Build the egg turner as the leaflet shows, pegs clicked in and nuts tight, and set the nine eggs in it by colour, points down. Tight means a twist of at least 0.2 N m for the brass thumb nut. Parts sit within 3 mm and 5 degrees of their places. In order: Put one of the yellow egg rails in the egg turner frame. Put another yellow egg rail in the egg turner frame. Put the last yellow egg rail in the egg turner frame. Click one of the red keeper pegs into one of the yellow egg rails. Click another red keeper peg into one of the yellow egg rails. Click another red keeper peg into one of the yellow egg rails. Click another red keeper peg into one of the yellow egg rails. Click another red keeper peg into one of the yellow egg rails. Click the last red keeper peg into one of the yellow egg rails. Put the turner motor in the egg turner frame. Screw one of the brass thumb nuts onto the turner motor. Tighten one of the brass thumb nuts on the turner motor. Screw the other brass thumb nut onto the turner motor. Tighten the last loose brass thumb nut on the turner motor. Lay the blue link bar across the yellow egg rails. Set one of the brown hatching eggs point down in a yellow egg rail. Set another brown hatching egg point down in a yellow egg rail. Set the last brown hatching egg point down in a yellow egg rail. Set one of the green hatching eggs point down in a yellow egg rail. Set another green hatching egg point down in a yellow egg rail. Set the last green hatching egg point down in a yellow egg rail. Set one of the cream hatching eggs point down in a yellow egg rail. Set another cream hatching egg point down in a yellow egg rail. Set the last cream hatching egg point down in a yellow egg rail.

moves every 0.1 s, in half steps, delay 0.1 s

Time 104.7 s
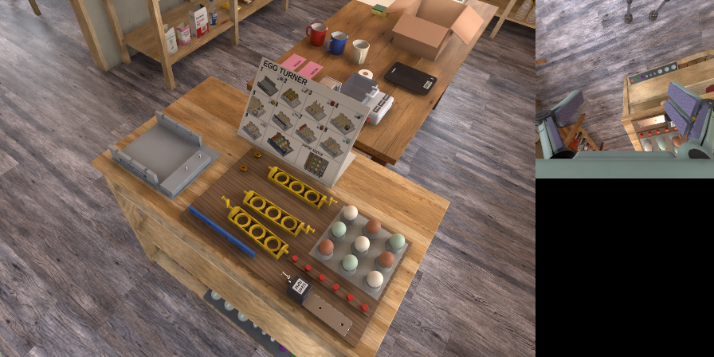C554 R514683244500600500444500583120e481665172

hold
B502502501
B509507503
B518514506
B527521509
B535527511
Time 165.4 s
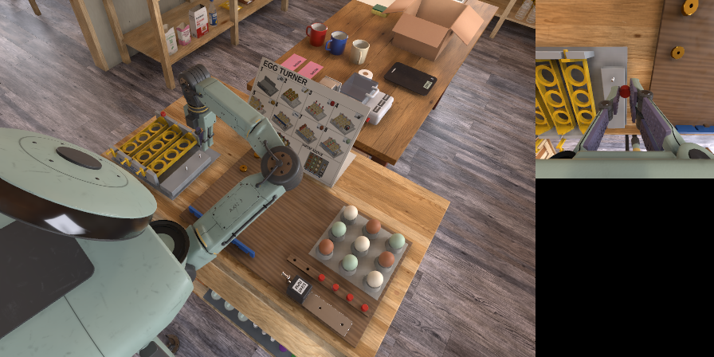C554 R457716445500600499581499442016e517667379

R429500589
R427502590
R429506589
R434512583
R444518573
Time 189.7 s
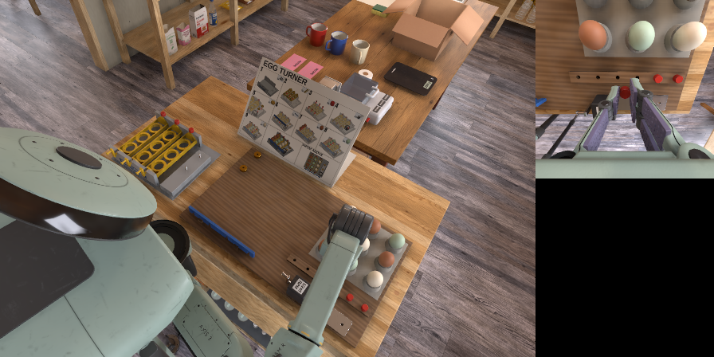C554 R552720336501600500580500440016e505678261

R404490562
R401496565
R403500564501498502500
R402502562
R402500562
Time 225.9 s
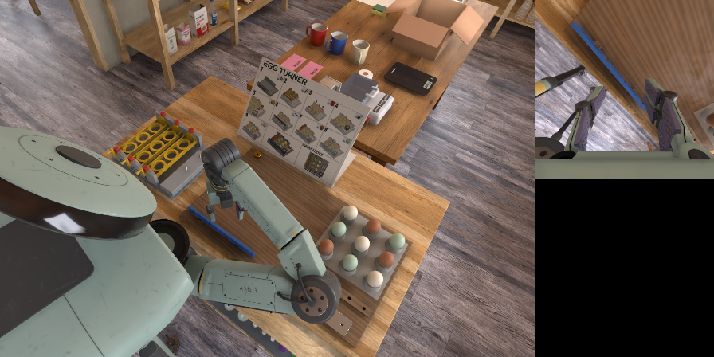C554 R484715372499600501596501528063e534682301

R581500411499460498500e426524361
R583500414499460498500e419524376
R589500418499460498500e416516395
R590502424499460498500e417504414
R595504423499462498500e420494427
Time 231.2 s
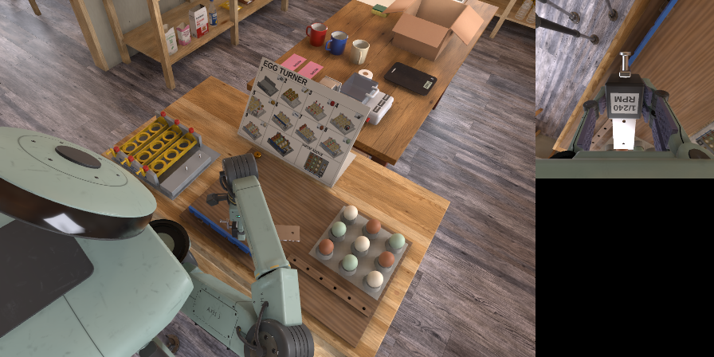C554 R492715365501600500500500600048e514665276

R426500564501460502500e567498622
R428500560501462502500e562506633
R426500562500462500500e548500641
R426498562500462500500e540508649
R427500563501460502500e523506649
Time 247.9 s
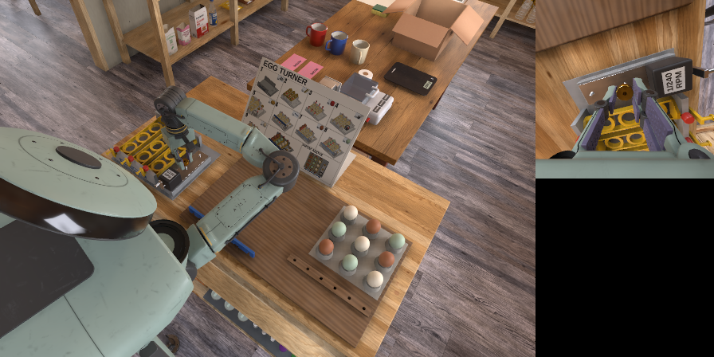C554 R443726432500600500421500438025e518680384

R500492500
hold
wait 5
R500502500
R501504502
R501506502
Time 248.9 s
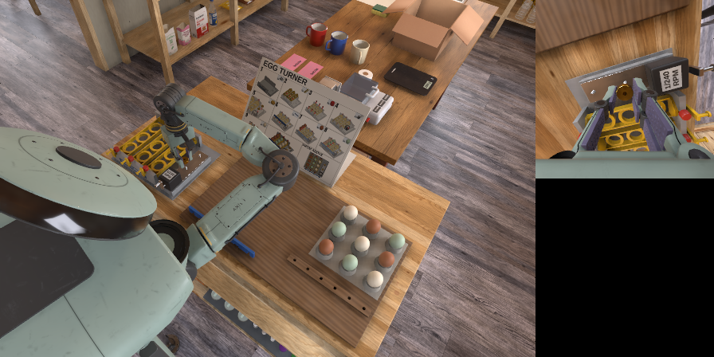C554 R443724432501600500421500439025e518679384

R501508502
R500510500
R500510500
R500512500
R500512500
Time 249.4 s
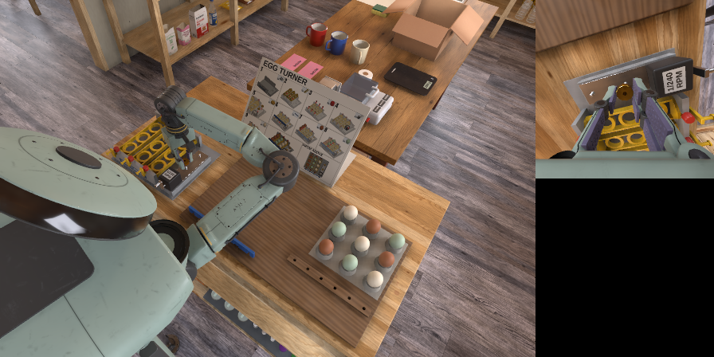C554 R443727432501600500421500439025e518680384

R500512500
R500510500
R500510500
R500512500
R500500500
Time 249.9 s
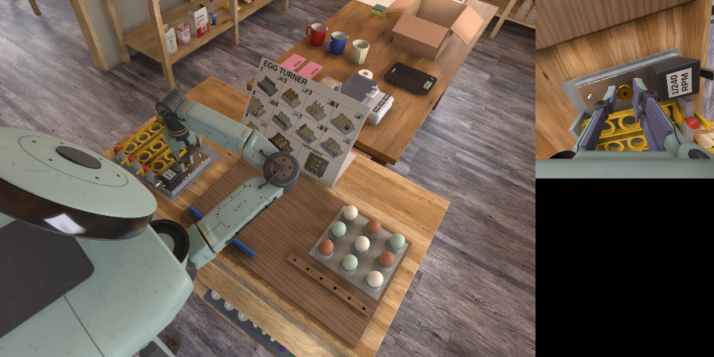C554 R443730432500600500421500439025e519682384

R500498500
hold
hold
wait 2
R500498500
R500488500
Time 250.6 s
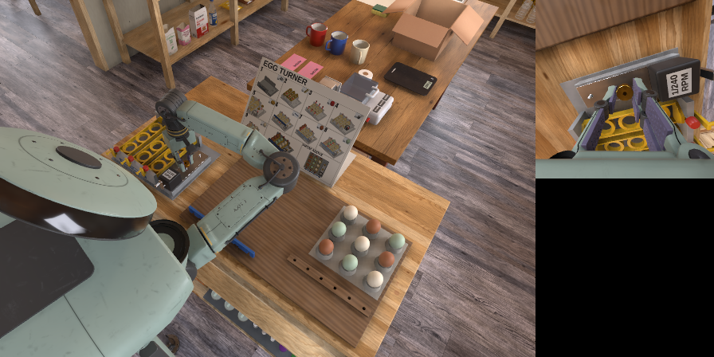C554 R443729432501600500421500439025e519682384

R500478500
R500474500
R500480500
R500488500
hold
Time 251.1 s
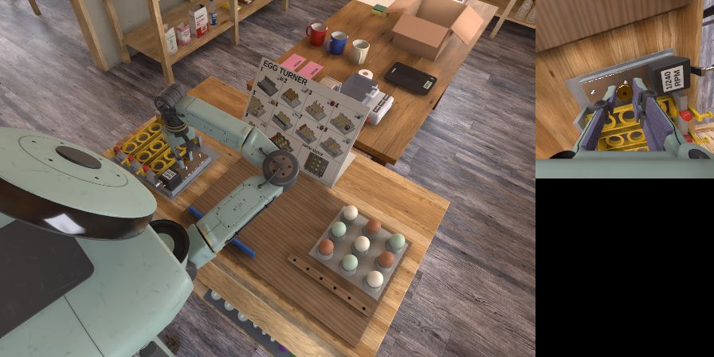C554 R443725432500600500421500439025e518680384

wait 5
R499502498
R499504498500500503500
R499506498
R499508498
R499510498
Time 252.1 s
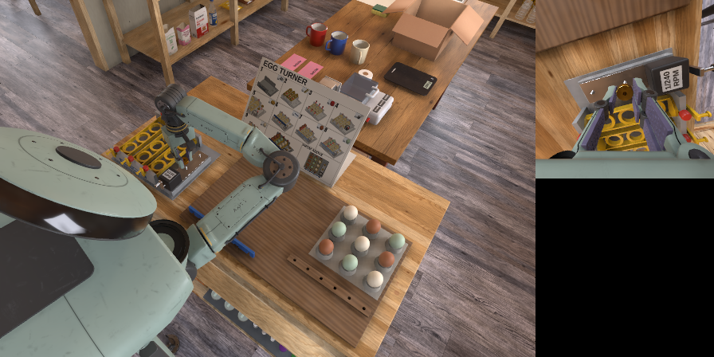C554 R443725431499600500421499439025e518680384

R500512500
R501512502
R500512500
R500512500
R500512500
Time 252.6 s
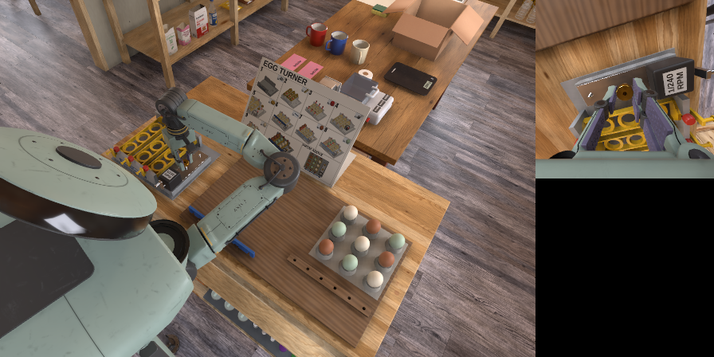C554 R443728431499600500421499439025e519682384

R500510500
R500510500
R500512500
R500512500
R500512500
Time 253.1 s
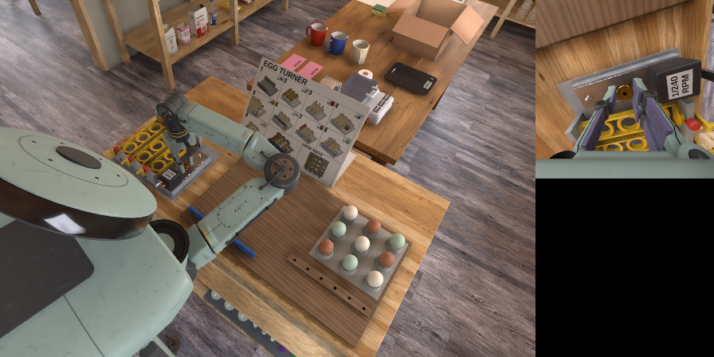C554 R443731431499600500421499439025e519683384

R500512500
R500500500
R500498500
hold
hold
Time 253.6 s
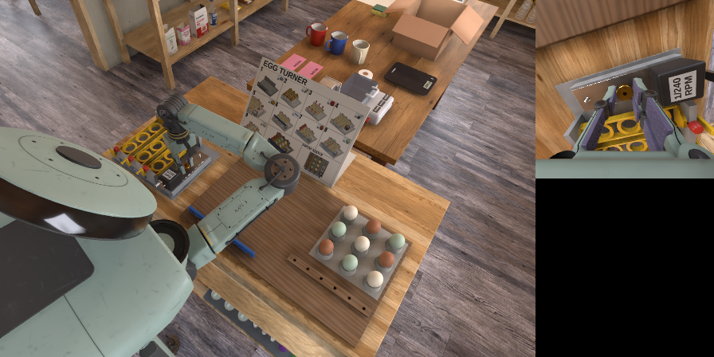C554 R443732431499600500421499439025e519683384

hold
hold
R500496500500544500500
R500496500500588500500
R500496500500608500500
R500496500500612500500
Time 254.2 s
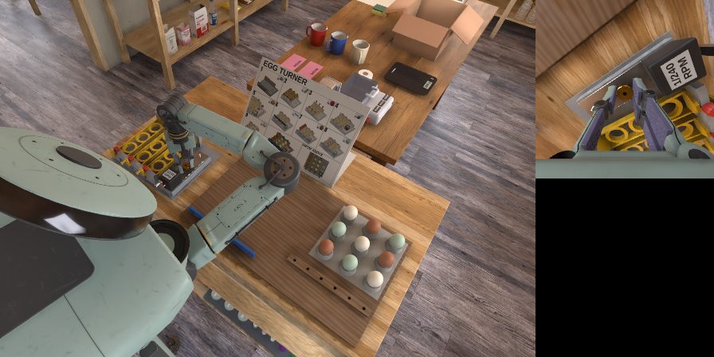C554 R443732431499600500403499474025e519681383

R500498500500612500500
R500498500500614500500
R500498500500612500500e496484495
R500498500500610500500e497494500
R500498500500610500500e498500501
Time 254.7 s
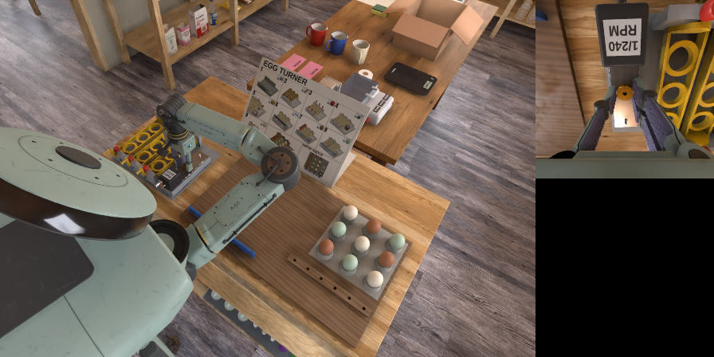C554 R443732431500600500425500567025e518673381

R500498500500612500500e498498501
R500498500500610500500e497494500
R500498500500610500500e500504503
R500498500500612500500
R500498500500610500500e500504503
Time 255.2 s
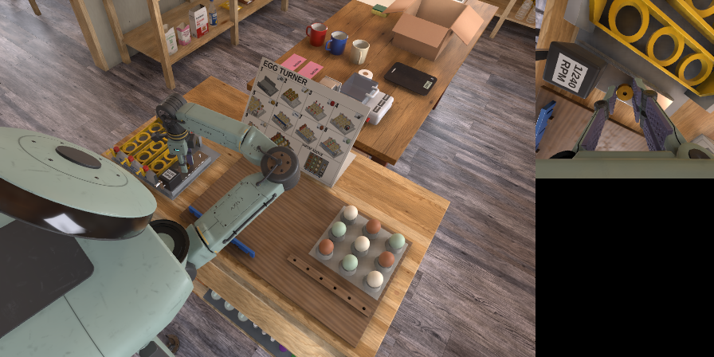C554 R443732431500600500516500599025e518673381

R500498500500612500500e498498501
R501498502500612500500e498500501
R500498500500612500500e498500501
R500498500500612500500e498500501
R500498500500610500500e500504503
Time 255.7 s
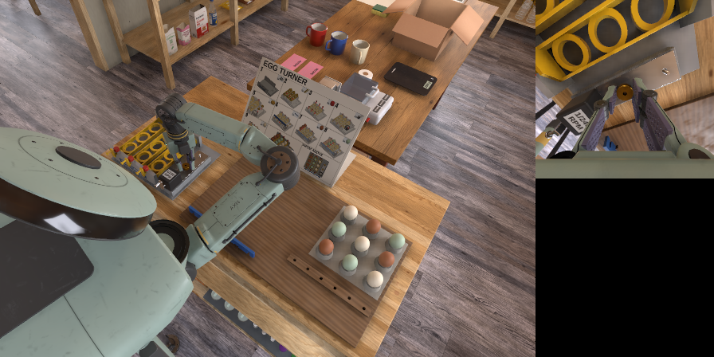C554 R443732431500600500592500540025e518673381

R500498500500612500500
R500498500500610500500e500500500
R502498499500612500500e500500500
R502498499500612500500e501506502
R500498500500612500500e500500500
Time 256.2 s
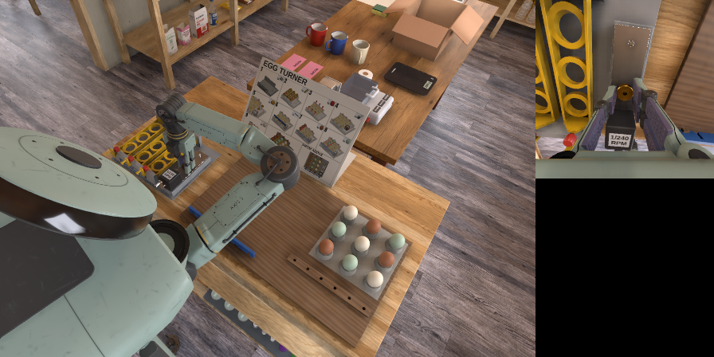C554 R443732431500600500583500444025e518673381

R500498500500610500500e499496498
R500498500500612500500e500500500
R500498500500612500500e500494497
R500498500500604500500
R500498500500568500500
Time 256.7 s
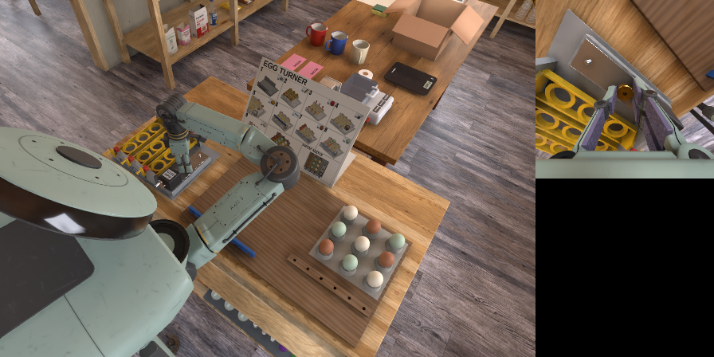C554 R443732431500600500499500400025e518672381

hold
hold
hold
R500498500500482500515
R500498500500458500509
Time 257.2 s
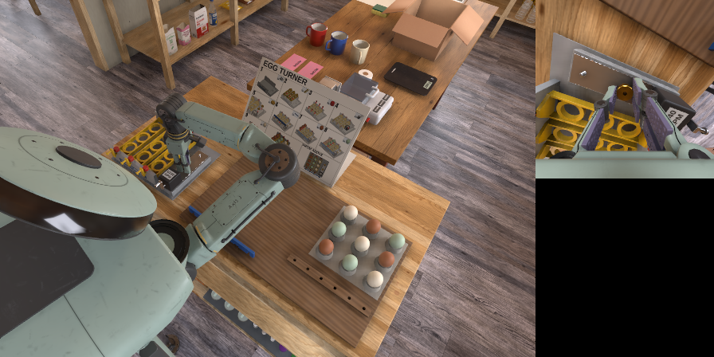C554 R443732431500600500480500402025e517669380

R500498500500426500500
R502500499500400500500e508544514
R500502500500386500500
R500502500500384500500
R499500498499384498500
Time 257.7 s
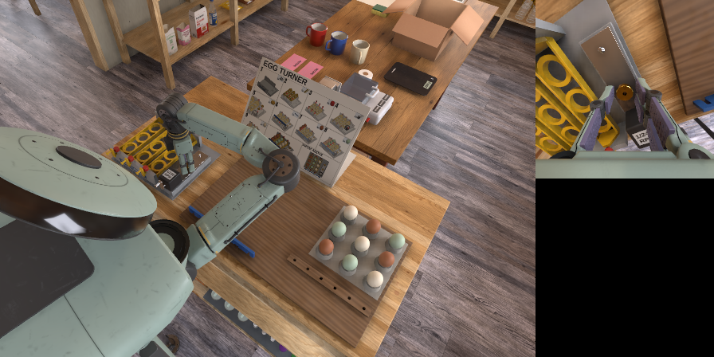C554 R443732431500600500555500416034e519677382

R499500498499384498500
R500500500500384500500e501538512
R501500502500382500500e502522506
R500500500500384500500e500500500
R500500500500386500500
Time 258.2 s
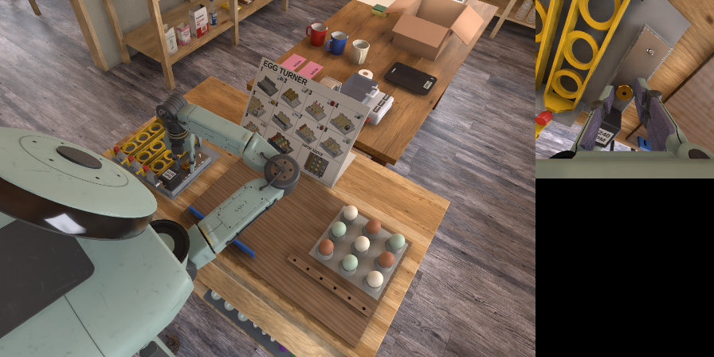C554 R443732431500600500600500505034e519685385

R500502500500384500500e500502500
R500500500500382500500e500494497
R500500500500384500500
R500500500500382500500e500502500
R500500500500382500500e500500500
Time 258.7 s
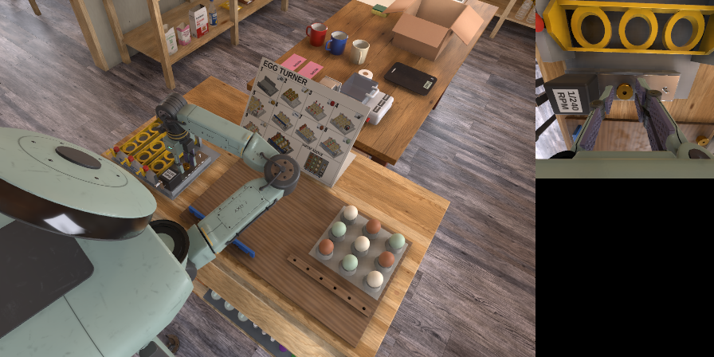C554 R443732431500600500546500589034e519685385

R500498500500384500500
R500500500500382500500e499496498
R500502500500382500500
R500500500500384500500e500508503
R500500500500384500500e500498500
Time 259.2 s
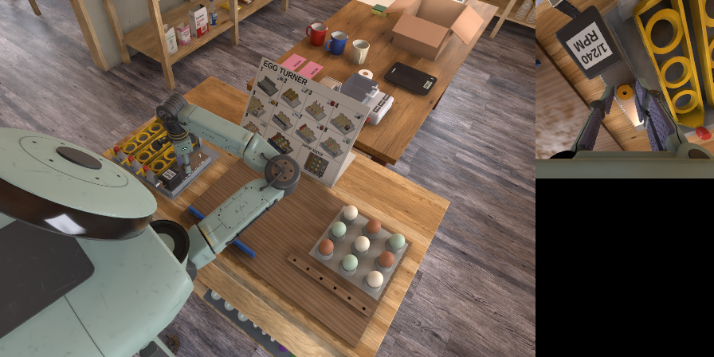C554 R443732431500600501447499585034e519685385

R500500500500382500500e499492498
R500500500500382500500
R500500500500386500500e498500501
R500500500500384500500e500494500
R500498500500382500500
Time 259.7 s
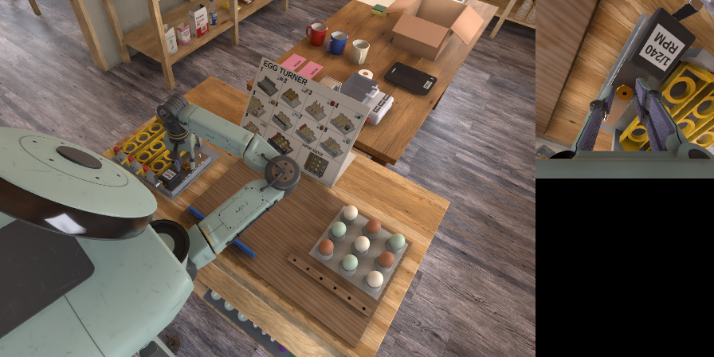C554 R443732431499600500400499497034e519686385

R500500500500390500500
R501502502500430500500
R500500500500472500500
hold
hold
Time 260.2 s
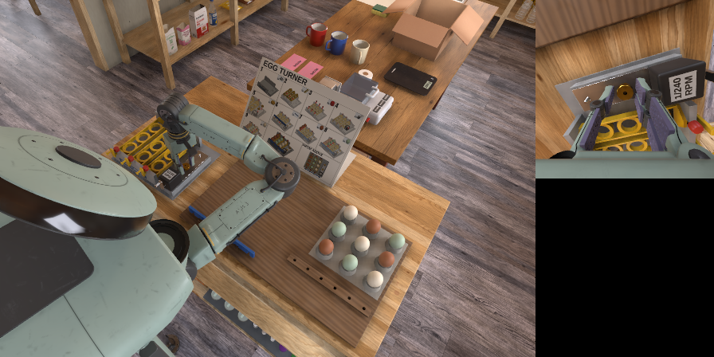C554 R443732431499600500422499438034e519689386

hold
R502500499500502500488
R502500499500508500500
R500500500500512500500
R500500500500514500500
R500500500500516500493
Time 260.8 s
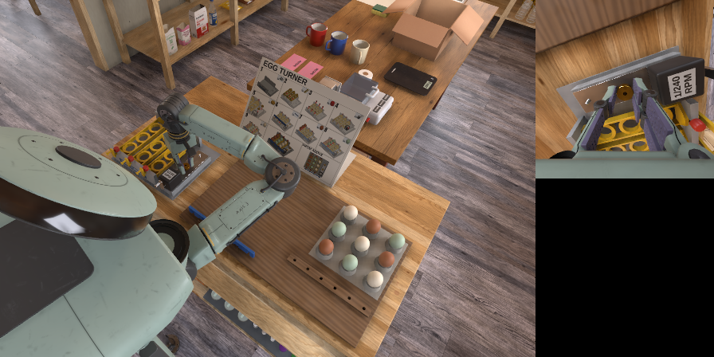C554 R443732431499600500418499443026e519689386

R500500500500516500500
R500500500500522500500
R500500500500556500500
R500500500500592500500
R500500500500612500500
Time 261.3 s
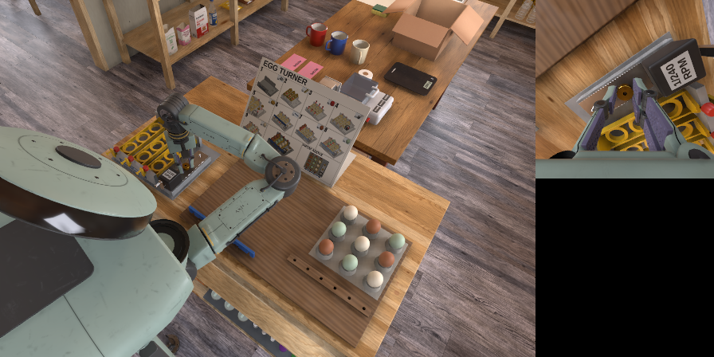C554 R443732431499600500404499473025e520687385

R501500502500614500500
R501500502500618500500
R501500502499618498500
R501500502499614498500
R501500502502614499500
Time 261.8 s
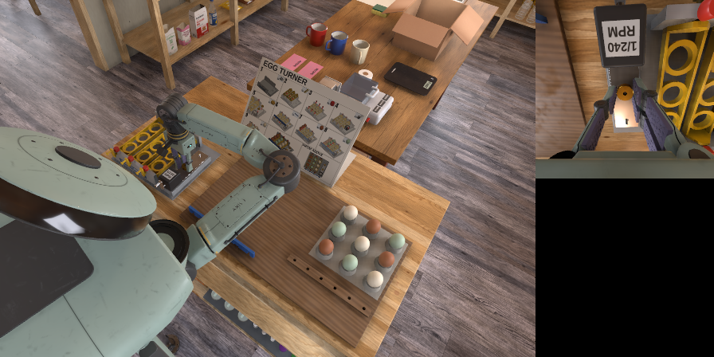C554 R443732431499600500428500569025e519678382

R501500502502616499500e496484495
R501502502500618497500e496488498
R503500500500616500500e498502501
R503502500500616500500e500500500
R503502500500614500500e499494498
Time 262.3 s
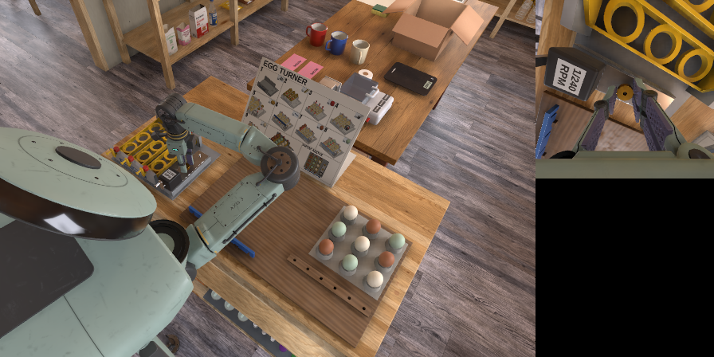C554 R443732431500600500523500597025e518673381

R503502500499616498500e498500501
R503502500499616498500e497494500
R503502500499618498500e500504503
R503502500499618498500e500498500
R503502498500618500500e500502500
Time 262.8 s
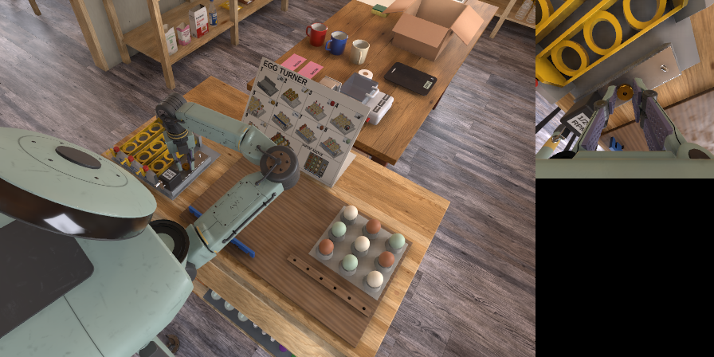C554 R443732431500600500595500530025e518672381

R503502498500616500500e502502499
R502502499499618498500e502508503
R502502499499616498500e501508504
R502502499499614498500e499494498
R502502499500618500500e500502500
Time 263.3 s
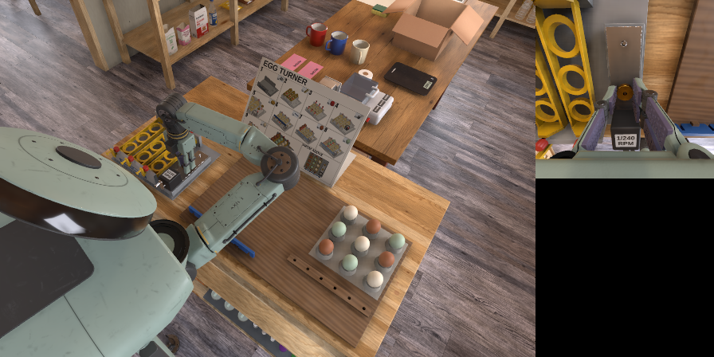C554 R443732432500600500574500432025e518673381

R502502499500616500500
R502502499498616501500e494474492
R500502497500610500500
R502502499499570498500
hold
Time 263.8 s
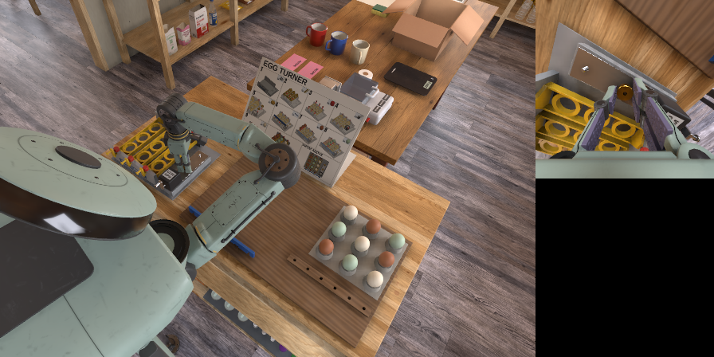C554 R443732431500600500484500401025e517668379

R500502500500506500500
hold
hold
R500502500498480501514
R500502500498456501509
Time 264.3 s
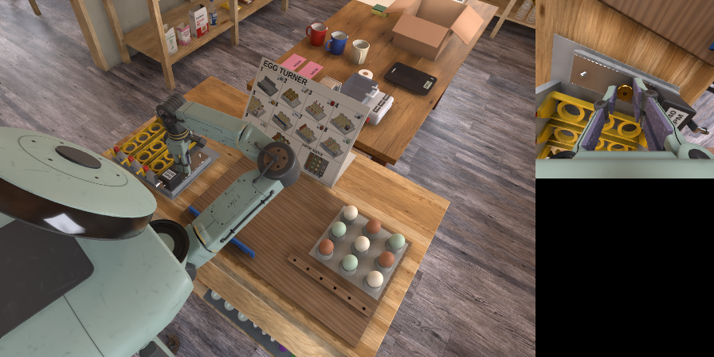C554 R443732431500600500479500402025e517666379

R500502500500426500500e508534511
R500500500500400500500
R500498500500388500500
R500500500500382500500
R499500498500382500500e503542515
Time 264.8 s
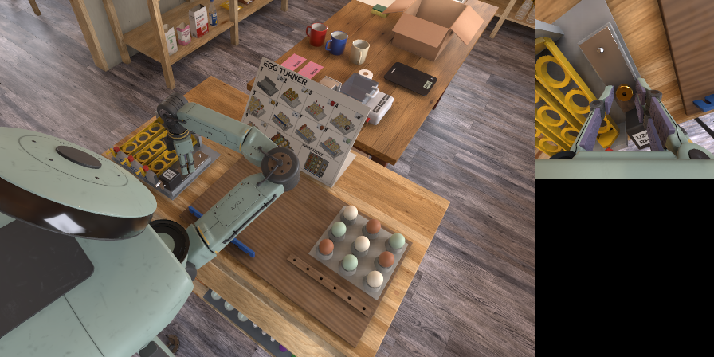C554 R443732431500600499555500417034e518674381

R499500498500386500500
R500500500500386500500
R500500500500384500500
R500500500500382500500
R500500500500384500500e500504503
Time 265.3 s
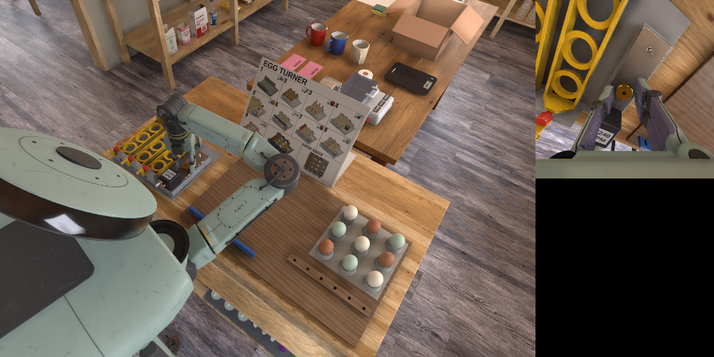C554 R443732431500600500600500505034e519684384

R500502500500382500500
R500500500500384500500e500492497
R498502501500386500500e500492497
R501500502500384500500
R500500500500382500500e502502499
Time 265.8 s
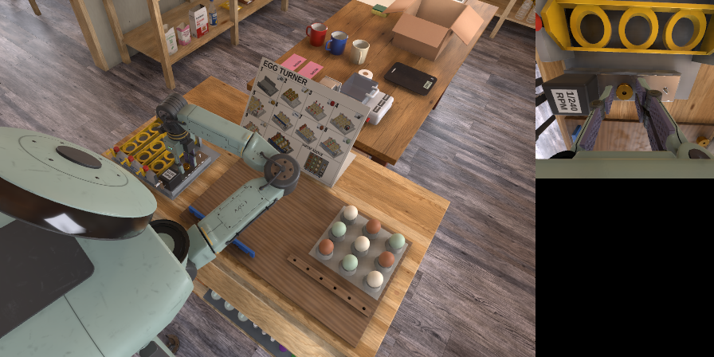C554 R443732431501600500546500589034e519684385

R500500500500384500500e500496497
R500498500500384500500
R500500500500384500500e502502499
R500502500500386500500e502496499
R500500500500384500500
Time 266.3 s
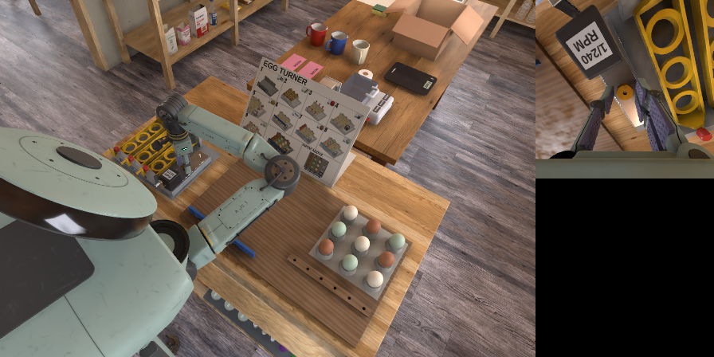C554 R443732431500600501447500585034e519686385

R500500500500384500500e500502500
R500500500500384500500e500494497
R500498500500384500500
R500500500500384500500e500494497
R500502500500386500500
